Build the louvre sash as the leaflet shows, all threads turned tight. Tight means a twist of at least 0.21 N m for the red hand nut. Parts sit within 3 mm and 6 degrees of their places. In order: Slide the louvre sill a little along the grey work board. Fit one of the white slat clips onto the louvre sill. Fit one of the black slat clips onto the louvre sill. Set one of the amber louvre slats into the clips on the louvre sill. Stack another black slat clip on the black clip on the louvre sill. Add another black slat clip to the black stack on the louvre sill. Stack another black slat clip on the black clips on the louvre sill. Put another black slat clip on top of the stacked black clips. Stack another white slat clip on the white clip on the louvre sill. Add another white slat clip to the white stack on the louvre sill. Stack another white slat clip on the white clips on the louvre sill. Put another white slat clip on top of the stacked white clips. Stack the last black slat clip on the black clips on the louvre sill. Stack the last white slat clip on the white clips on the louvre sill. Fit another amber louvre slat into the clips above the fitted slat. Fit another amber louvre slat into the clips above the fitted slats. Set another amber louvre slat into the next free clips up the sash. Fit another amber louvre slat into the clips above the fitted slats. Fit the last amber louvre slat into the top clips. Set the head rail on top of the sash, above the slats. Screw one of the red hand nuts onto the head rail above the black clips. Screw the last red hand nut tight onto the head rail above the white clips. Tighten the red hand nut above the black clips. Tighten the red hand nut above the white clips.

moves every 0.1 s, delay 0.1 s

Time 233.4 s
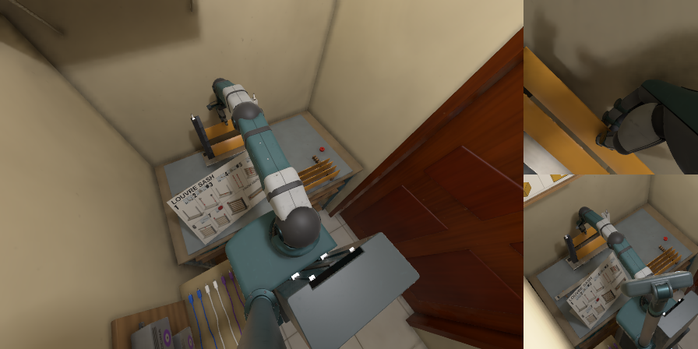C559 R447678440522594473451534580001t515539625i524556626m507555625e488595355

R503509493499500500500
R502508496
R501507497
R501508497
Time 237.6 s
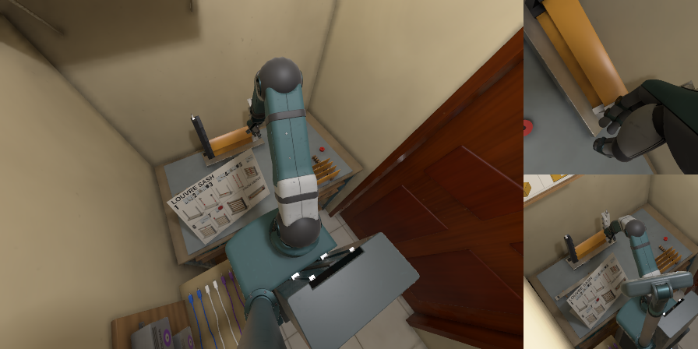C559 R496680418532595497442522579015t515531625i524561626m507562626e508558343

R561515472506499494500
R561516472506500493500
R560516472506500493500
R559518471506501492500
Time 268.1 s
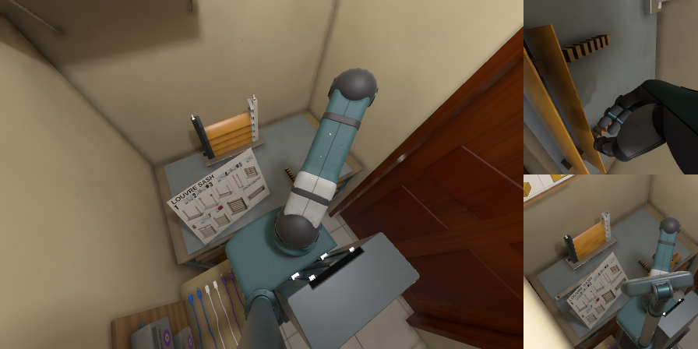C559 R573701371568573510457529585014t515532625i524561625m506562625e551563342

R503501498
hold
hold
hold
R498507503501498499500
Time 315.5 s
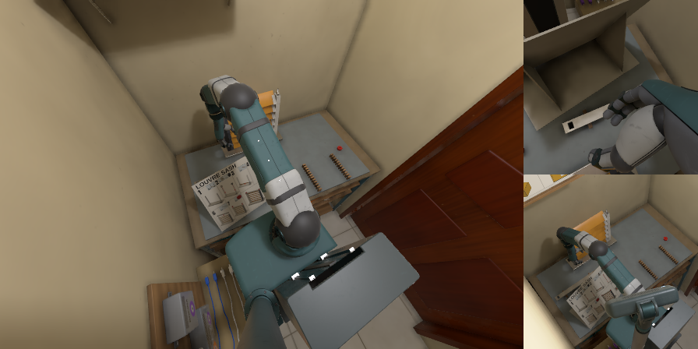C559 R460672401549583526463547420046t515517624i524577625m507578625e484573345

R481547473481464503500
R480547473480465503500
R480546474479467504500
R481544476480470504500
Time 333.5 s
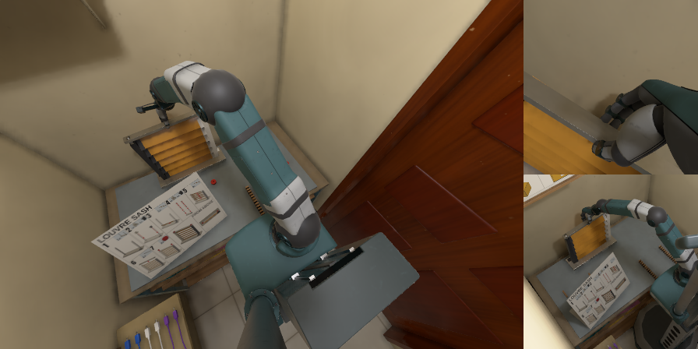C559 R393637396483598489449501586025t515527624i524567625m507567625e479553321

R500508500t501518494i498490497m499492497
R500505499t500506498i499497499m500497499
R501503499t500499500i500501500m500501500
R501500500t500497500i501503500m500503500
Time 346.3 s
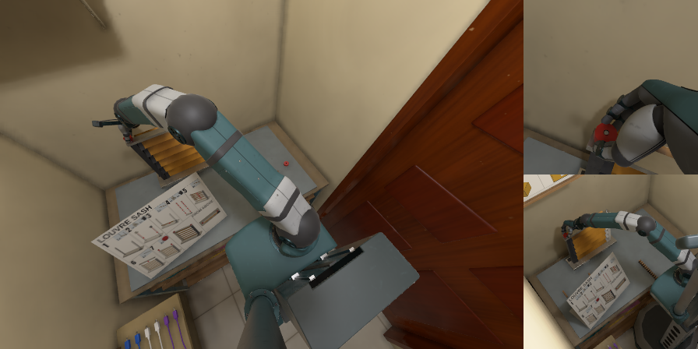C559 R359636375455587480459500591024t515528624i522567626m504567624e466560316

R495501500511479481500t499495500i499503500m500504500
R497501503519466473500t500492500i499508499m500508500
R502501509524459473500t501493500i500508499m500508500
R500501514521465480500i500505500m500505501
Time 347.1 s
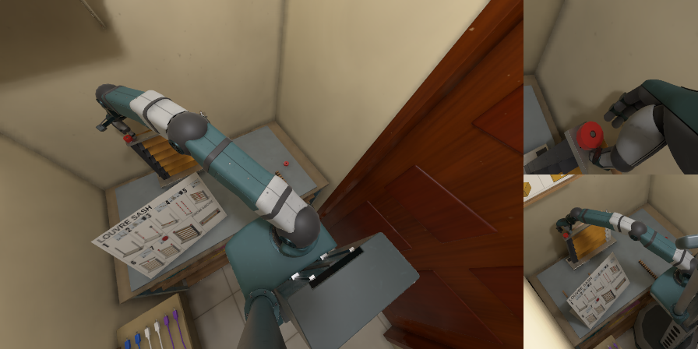C559 R357638381501600500416501554044t514517624i521575625m503576625e458576321

R485499479500497501500t505503501m501500500
R490500479500497500500t507505501
R510501474500498500500t507508500
R526499479t503506500
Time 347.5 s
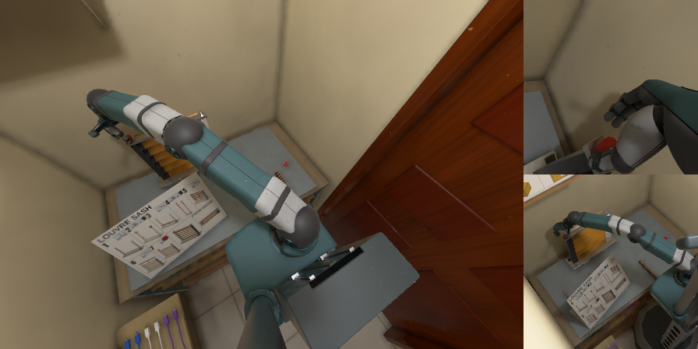C559 R354638372501600500413501549044t515517625i521575625m504576625e459571316

R524497501500502501500t499501500
R515499521500504500500t498499500
R517502528499506499500m498493499
R513500526499505500500m498492499
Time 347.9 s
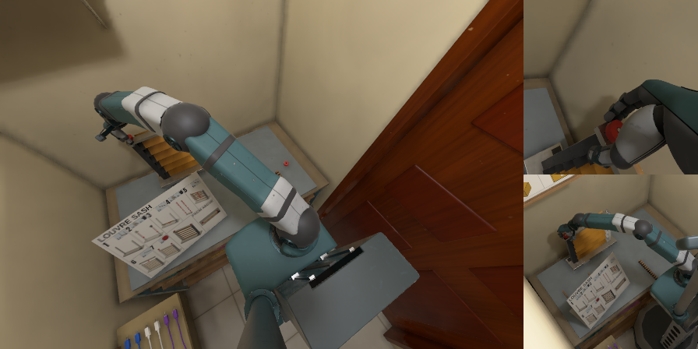C559 R361637372500600501414499551044t516519625i521575625m505581626e462565316

R491499525m499496499
R473500517500500500500i500494500m500499500
R477503499500498499500i500498500m501501500
R488501484500497500500
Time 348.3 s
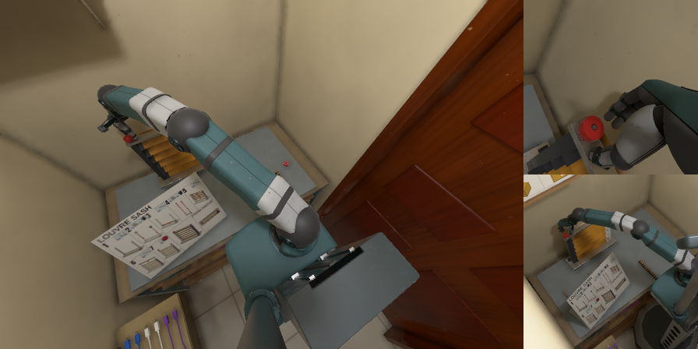C559 R358637380500600500416500554041t515519625i521575626m504574625e458574320

R488498479501496501500i500501500
R488500479500497501500t506505500
R504501475500498500500t506507500
R523500476t504508499
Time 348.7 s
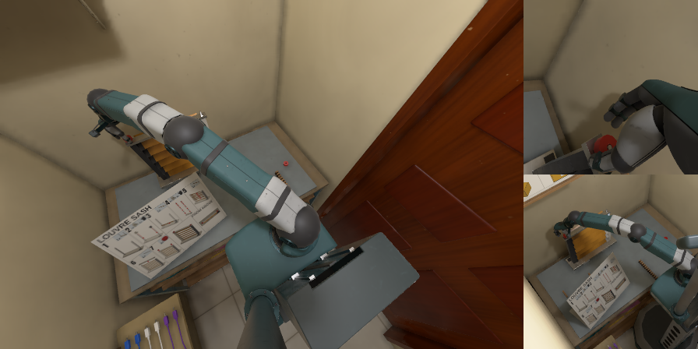C559 R353638373500600500413500550047t513514625i521575626m504575625e456576318

R526497496500501501500t500502500
R518499518500504500500t499499500
R516502529499505499500
R516501528499505499500m498492499
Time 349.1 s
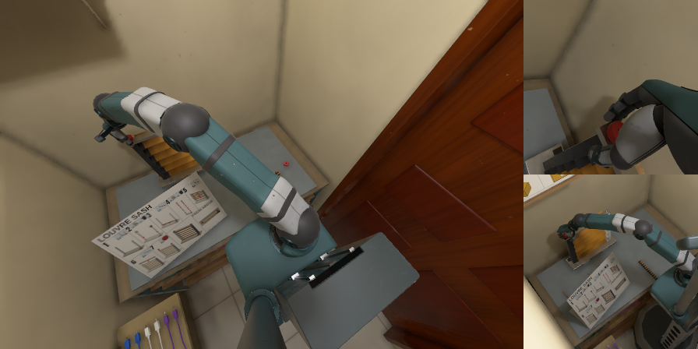C559 R361637371500600501414499551044t516520624i521575626m506582626e462565316

R497499526500503500500m499494499
R474499520500500500500i499494499m500499500
R474502502500498500500m500501500
R487502485500497500500i500499500
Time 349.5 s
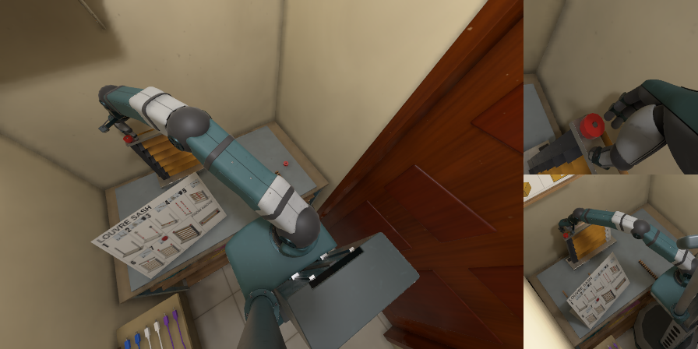C559 R358637380500600500416500554041t516519624i521576626m504574625e458574320

R490498479500497501500
R486499480500497501500t506505500
R499501476500497500500t506506500
R521500474t505508500
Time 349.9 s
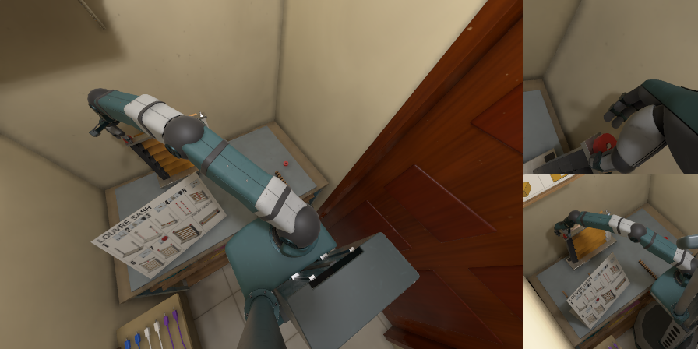C559 R353638374500600500414500550047t513513625i521575625m504575625e455576318

R528497491500501501500t501502500
R520498515500504501500t499500500
R515502528500505499500t498498500
R518502528499505499500m499492498
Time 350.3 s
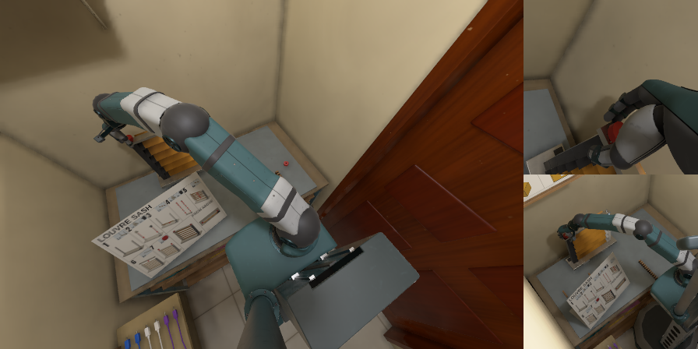C559 R360637370499600501414499551044t517520624i521575626m505582627e462565316

R502499526m499493499
R478499523500501500500m500498500
R473502507500498500500m500501501
R484503487500497500500m500502500
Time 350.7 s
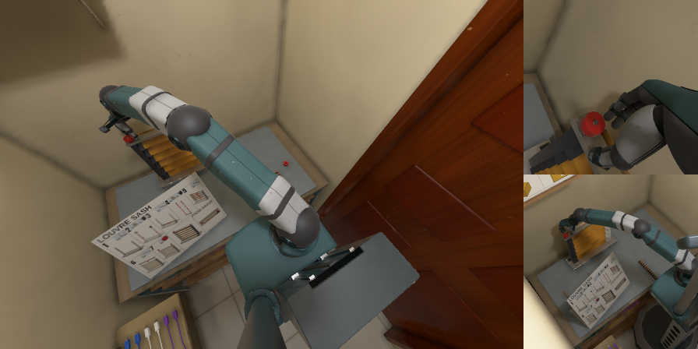C559 R359637380500600500416500554042t515518625i521576626m504573625e458573320

R490498478500497501500
R485499479500497501500t507504500
R496500478500497500500t507506500
R518501473t505508500
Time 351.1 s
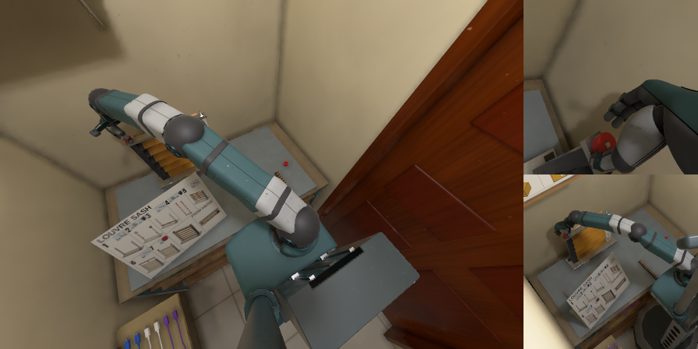C559 R353637374500600500414500551047t513513625i521575626m504575625e455576319

R528497487t501503500
R521497511500503500500t499500500
R515502527500505500500
R519502529500505500500m499492499
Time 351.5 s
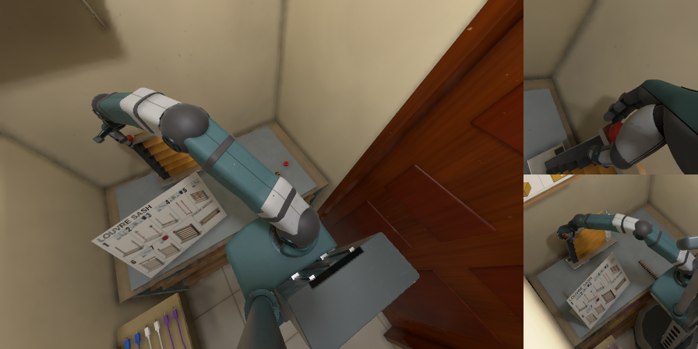C559 R361637371500600500414500551044t516520625i521575626m505581626e463565316

R507499526500504500500t499499500m499493499
R481499525m500498500
R471502511500499499500
R482503490500497499500m500501500
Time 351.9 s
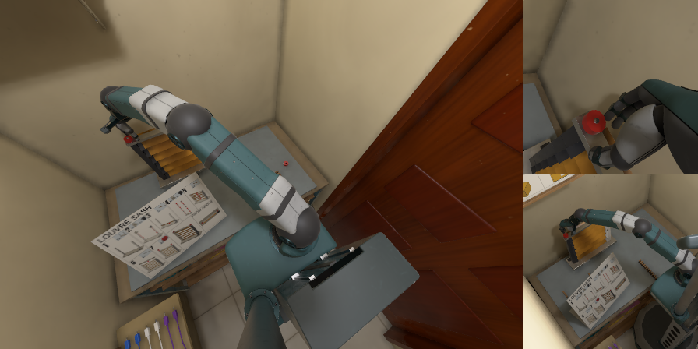C559 R359637380500600500416500554041t515519625i521576626m504574625e459572320

R490498479500497501500
R486498479500497501500t506503500m500501500
R492500478500497500500t507505500
R513501473500497500500t506507500
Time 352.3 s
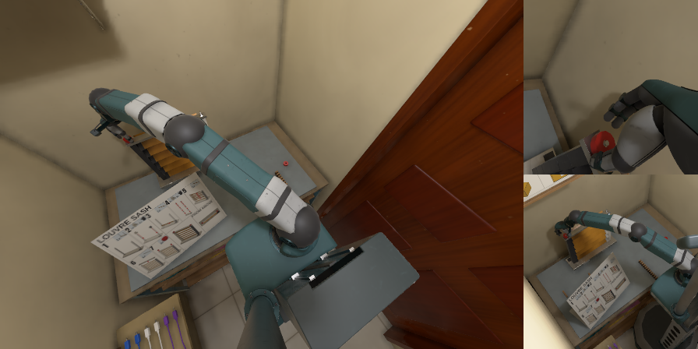C559 R353637375500600500414500551047t512513625i521575626m504575625e455576319

R528498484500500501500t502504500
R524497506500503501500t499501500
R515501524500504500500t498499500
R519502529499505499500m499492499
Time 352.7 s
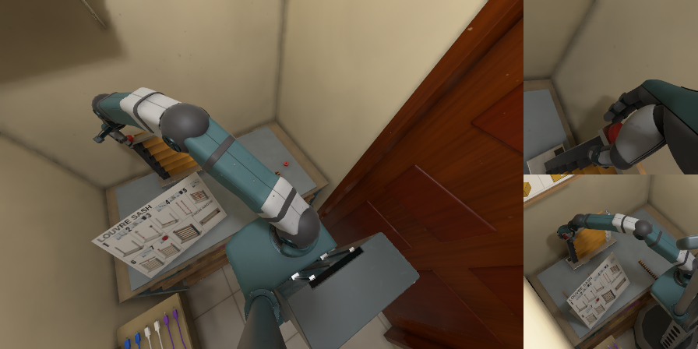C559 R360637369499600501413499550045t517519625i521575626m505582626e461565315

R514499521m499492499
R497499512m500497500
R485501504500499500500i499493499m500500499
R488502501m500501500
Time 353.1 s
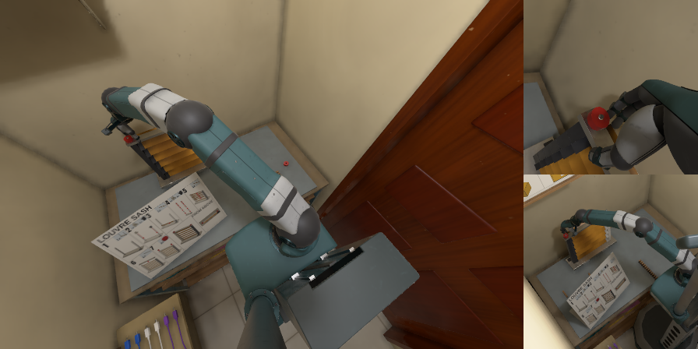C559 R362637377500600500416500554042t515518625i521577626m504574625e461567318

Ri500499500
Ri500501500
hold
R500501502
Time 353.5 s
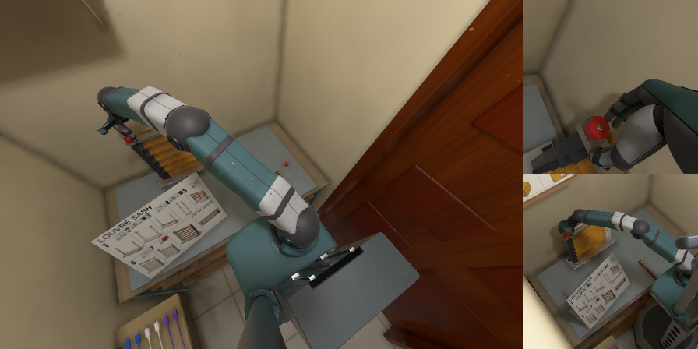C559 R360637377500600500415500553042t515518625i521574625m504575625e460569319

R503500505500501500500
R499499510
R488500513
R484501504
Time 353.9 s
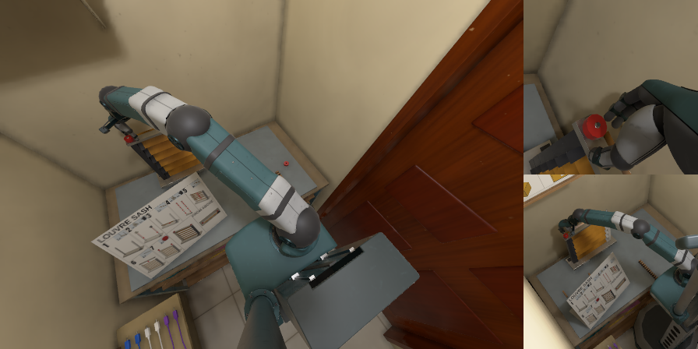C559 R360637379500600500416500554042t515518625i521575625m504575625e460571320

R490501489500498500500
R492499479500497500500
R485499479500496500500t505502500
R492500478500497500500t507504500
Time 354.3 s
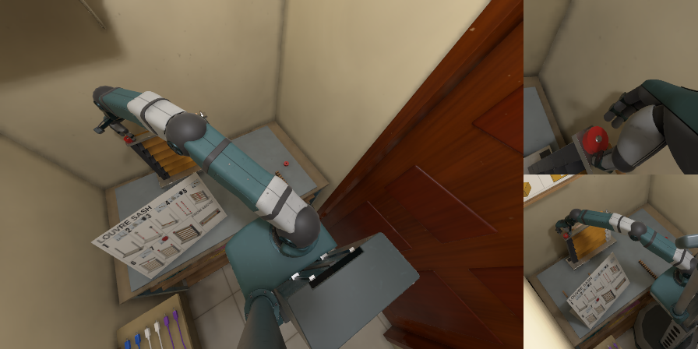C559 R356638377500600500415500552045t510515624i521575625m504575625e457575319

R514500472500498500500t507508500
R527498482500500501500t503505500
R523497505500502501500t499501500
R515501524500504500500t498499500
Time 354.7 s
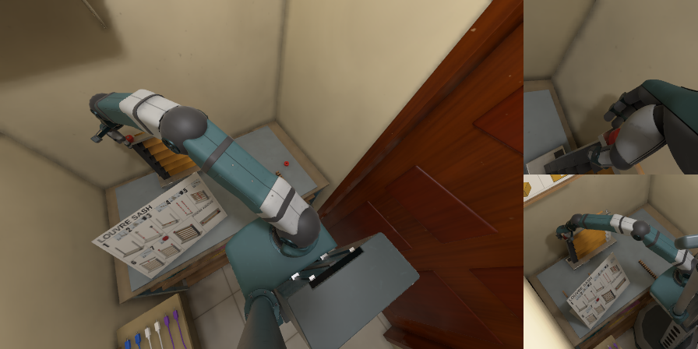C559 R359637368500600500413500549043t517519625i521575625m504578626e461565315

R519502529499505499500m499492498
R510500527499504500500m499492498
R486499525i499494500m500497500
R472501514500499500500i500495500m500500501
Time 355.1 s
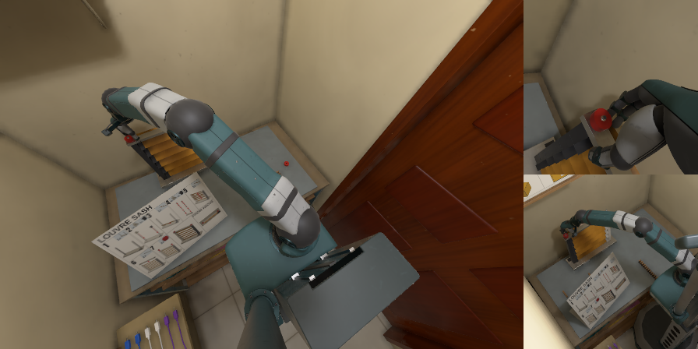C559 R362637378500600500416500554042t515518625i521577625m504574625e460570320

R480503494500497499500i500499500
R490500481500497500500m500501500
R487498479500497501500t505503500
R490499478500497501500t506504500
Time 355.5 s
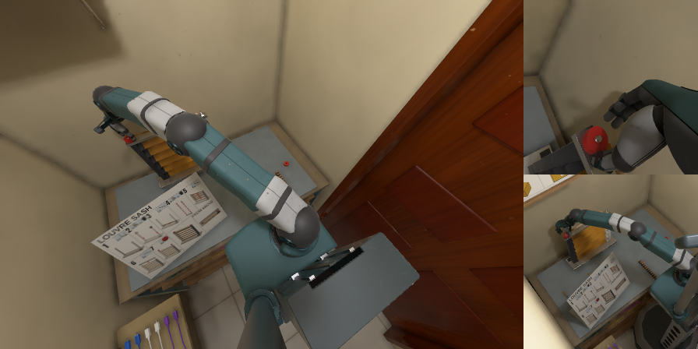C559 R356638377501600500415501552045t511515624i521575625m504575626e457575319

R510501473500497500500t506507500
R526499481500499500500
R524497504500502500500t500501500
R516500522500505500500t498499500
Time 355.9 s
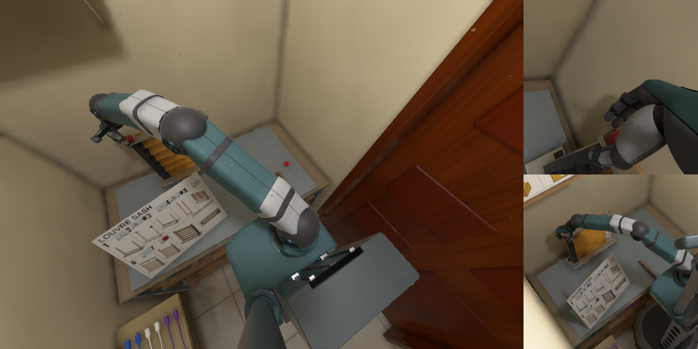C559 R359638368500600500413500549041t517519625i521575625m504576626e461566315

R519502528499506500500m499492498
R512500526m499492498
R489499526
R472501516i499494500m500500501
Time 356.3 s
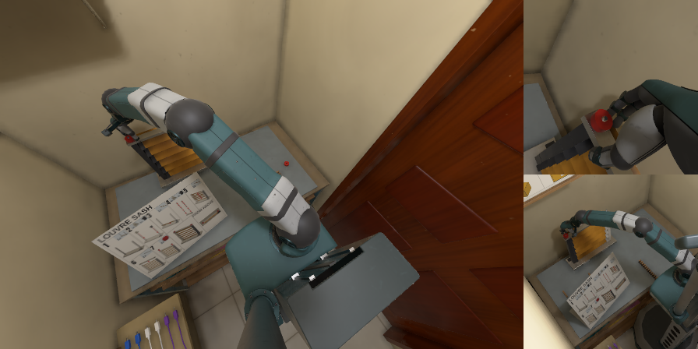C559 R364637377500600500416500554044t515519625i521580626m504575625e463565318

R478503497500498500500i500498500
R489500482500496500500i501500500m500502501
R488498479500496501500t505503500i500501500
R489499478500497501500t507504500i500501500
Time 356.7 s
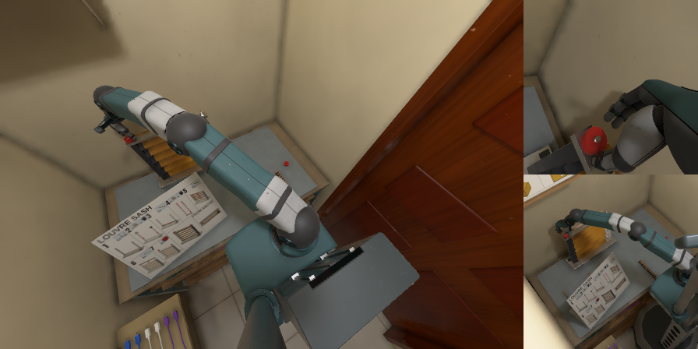C559 R356638377501600500415501552045t510515624i521574625m504575626e457575319

R507500473500497500500t507506500
R525499478500499500500t504506500
R525497501500502500500t500501500
R517500522500504500500t498500500
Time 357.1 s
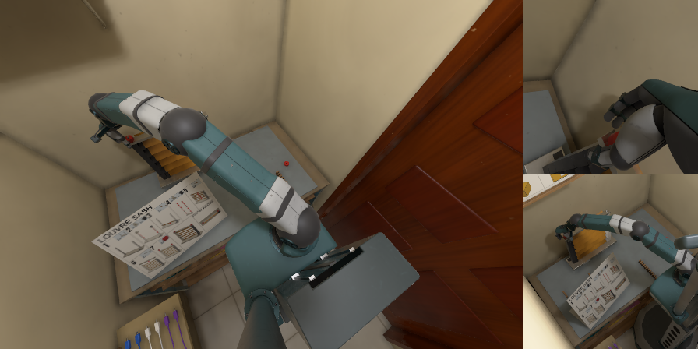C559 R359638368500600500413500549042t517519625i521575625m504576626e461566315

R518502529499505499500t498499500m499492498
R513500526499505500500m500491498
R491499526m500496499
R473500517500500500500i499493499m501500500
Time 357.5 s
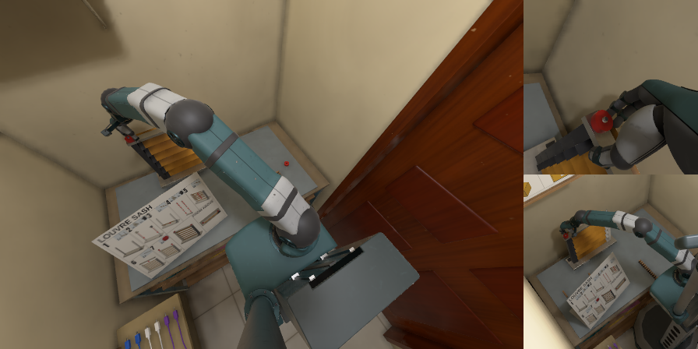C559 R364637376500600500416500554044t515519625i522580626m504575625e463565317

R477503499500498500500i500498500m500501501
R488501483501497500500
R488498479501496501500i500501500m500501500
R488500479500496500500t506504500
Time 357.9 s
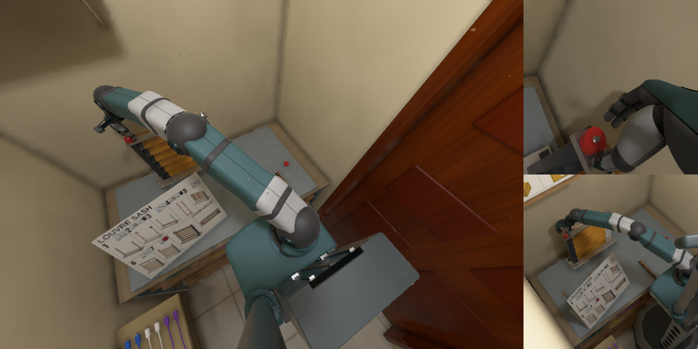C559 R356638377500600500415500552045t511515624i521575625m504575626e457575319

R505501474t507507500
R523500477t505508499
R526497498500502501500t500502500
R518499519500504500500t498499500
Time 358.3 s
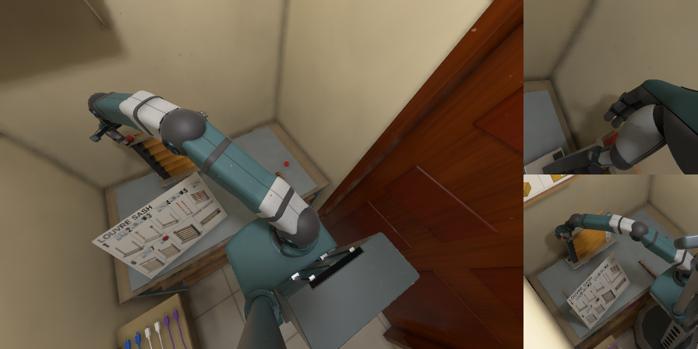C559 R358638368500600500413500549041t517519624i521575625m504575625e461567315

R517502529500505499500m499494499
R517500524500504500500m498491498
R504499516500502500500m499493499
R488500506503495498500t500502500i499498500m499499500
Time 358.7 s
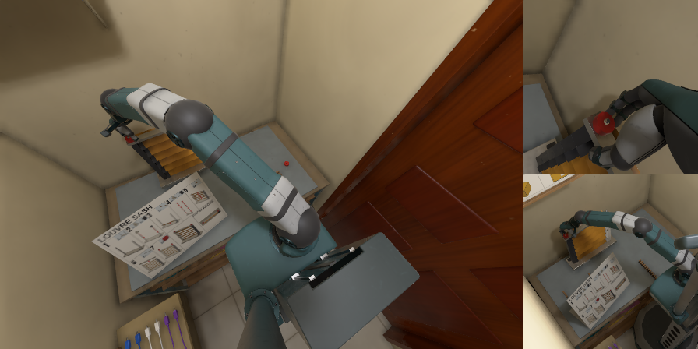C559 R364638376500600500415500553045t515519624i522582626m505576625e464564317

R481503493512480494500t500508499i500497500m500499500
R487504487520469492500t500500499i500498500m500502500
R497501488525465493500t500498500m500501500
R501500494523471495500t500507500i500492500m500491500
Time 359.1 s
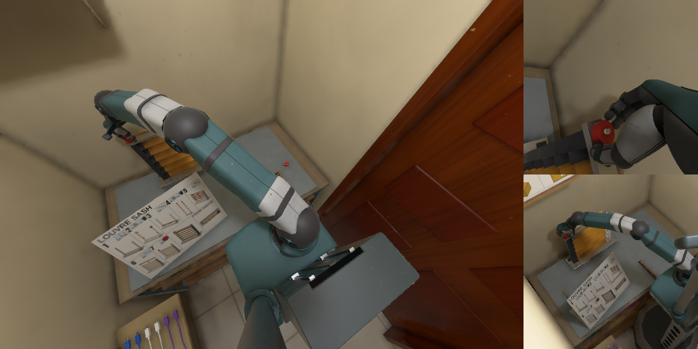C559 R359638375505598520403499526038t515522624i521576625m504574625e460567316

R501501497514483497500t500510500i500488500m500489500
Rt500511500i500488500m500488500
Rt500504499i500497499m500500499
R500501501495505501500t500505498
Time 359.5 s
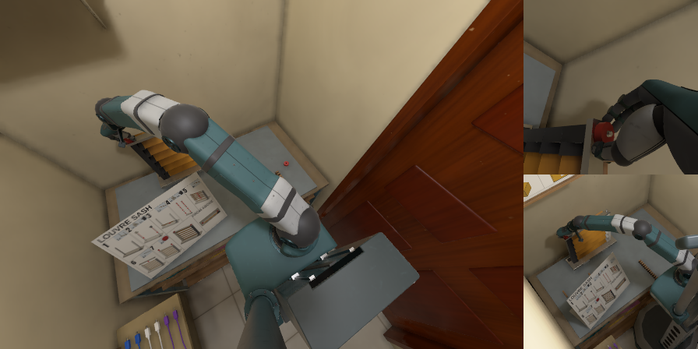C559 R359638374502592538400500505027t515526625i521569626m504566626e461565314

R500500504485518503500t501506498i500498498
R500499506477529505500t501509499i500494499m500496500
R501499507475534508500t502508499m500495500
R502500506476535510500t502509498i499493499
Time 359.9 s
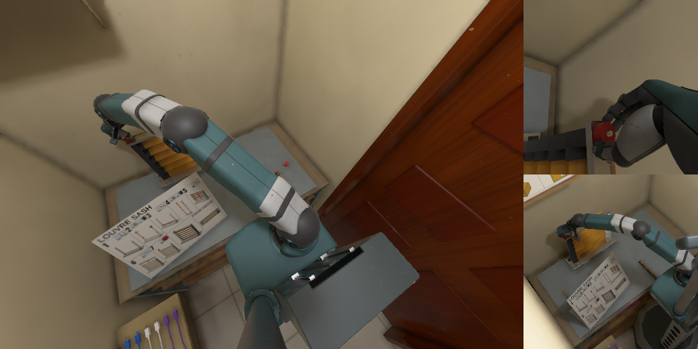C559 R359638375505598520404499527026t514527624i522568625m504568625e460568316

R503500505478535513500t503511497
R504501504480535516500t504512497i499492498m500497499
R506501504482534520500t506513497
R506502503485528519500t507513497i499491498m500496499
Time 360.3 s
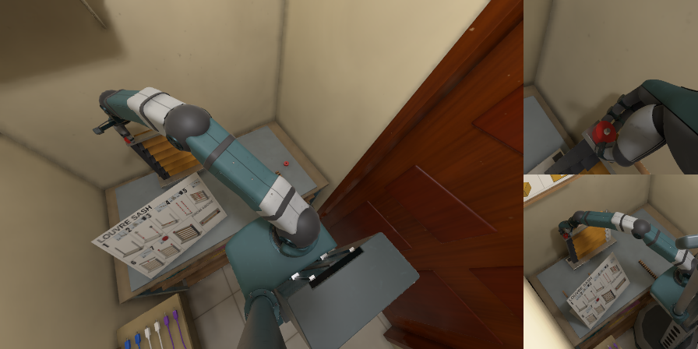C559 R359638375489599489428500570023t511528624i521567625m504565625e462567318

R504501502491516511500t508514497
Rt508515496i499489497
Rt509516496m500495498
R501501501t509517495i499488496m500494498
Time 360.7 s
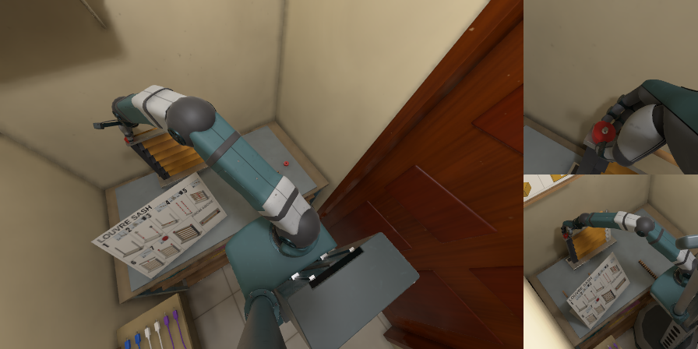C559 R360638375468593481449500586023t511529624i521567626m504565625e465563317

R500501501501499499500t506511498i499493498m500497499
R499500500503494495500t501502500i500499500m500499500
R497500499508485489500t500498500i500502500m500502500
R494499498515473483500t500496500i500504500m500505500
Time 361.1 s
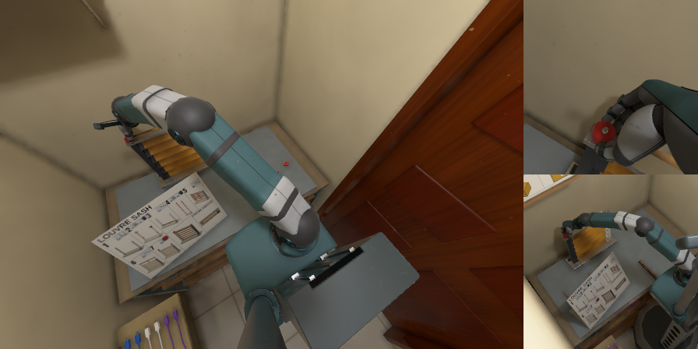C559 R360638375471594482445500584023t512529624i522568626m504565625e464563317

R494499496520464480500t500492500i500508500m500509501
R495499495524459482500t502491500m500508501
R498500494527458486500t503494500i500503500
R500500494530459490500
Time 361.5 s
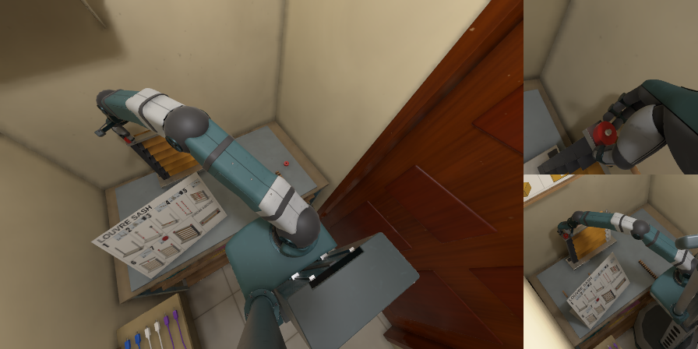C559 R359638375501600502413500550038t512521624i522575626m504573625e460569317

R501501495527466493500t502512501i499489500m500489500
R501501496516480496500i499487500m500487500
Rt501512500i500488500
Rt501505498i500496498m500501499
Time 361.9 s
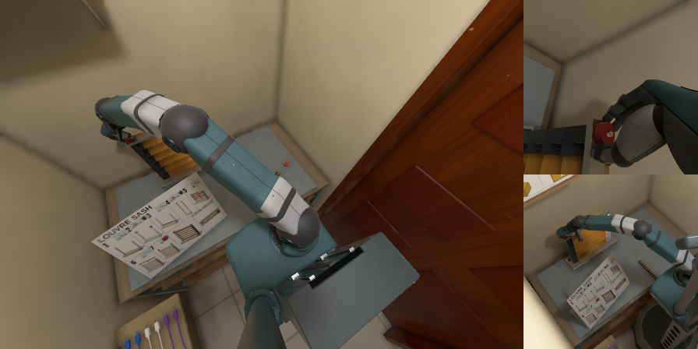C559 R359638374502593538400500505026t515526625i521568626m504566626e461565314

Rt501505497
Rt501507497i500496497m501501498
R500501501t501510498i500492499m501496499
Rt501507499i500493499m500497500
